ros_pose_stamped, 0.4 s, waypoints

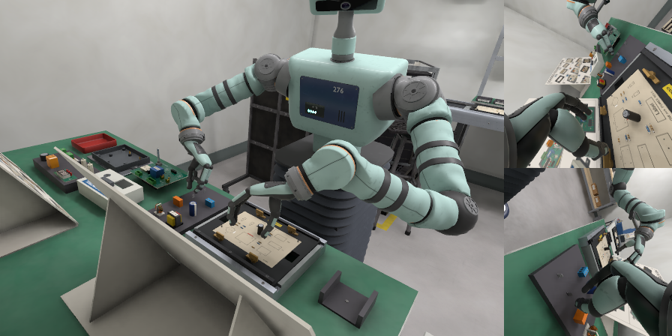R 521 -137 46, 44 0 -90, -1 100 0, 4, tips 12 27 104, 13 51 105, 5 37 62. L 581 104 82, 39 -9 -92, -40 88 -26, 52, tips 13 -7 105, 17 -71 105, 3 -71 105. Camera 972 413 448, -70 -56 -43, -65 76 7
right_pose: {position: {x: 0.5207, y: -0.1375, z: 0.0458}, orientation: {x: -0.003, y: 0.974, z: 0.000, w: 0.227}}
right_gripper: {position: 0.0045}
right_thumb: {thumb_x: 0.0124, thumb_y: 0.0269, thumb_z: 0.1041}
right_index: {index_x: 0.0132, index_y: 0.0514, index_z: 0.1054}
right_middle: {middle_x: 0.0050, middle_y: 0.0366, middle_z: 0.0623}
left_pose: {position: {x: 0.5806, y: 0.1038, z: 0.0822}, orientation: {x: -0.228, y: 0.952, z: -0.090, w: 0.184}}
left_gripper: {position: 0.0518}
left_thumb: {thumb_x: 0.0127, thumb_y: -0.0070, thumb_z: 0.1046}
left_index: {index_x: 0.0175, index_y: -0.0714, index_z: 0.1054}
left_middle: {middle_x: 0.0032, middle_y: -0.0713, middle_z: 0.1055}

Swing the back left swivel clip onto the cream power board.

right_pose: {position: {x: 0.5203, y: -0.1363, z: 0.0460}, orientation: {x: 0.002, y: 0.974, z: 0.001, w: 0.227}}
right_gripper: {position: 0.0050}
right_thumb: {thumb_x: 0.0123, thumb_y: 0.0268, thumb_z: 0.1041}
right_index: {index_x: 0.0125, index_y: 0.0516, index_z: 0.1052}
right_middle: {middle_x: 0.0049, middle_y: 0.0365, middle_z: 0.0623}
left_pose: {position: {x: 0.6293, y: 0.1132, z: 0.0759}, orientation: {x: -0.343, y: 0.910, z: -0.140, w: 0.183}}
left_gripper: {position: 0.0516}
left_thumb: {thumb_x: 0.0128, thumb_y: -0.0076, thumb_z: 0.1046}
left_index: {index_x: 0.0174, index_y: -0.0716, index_z: 0.1054}
left_middle: {middle_x: 0.0032, middle_y: -0.0715, middle_z: 0.1055}
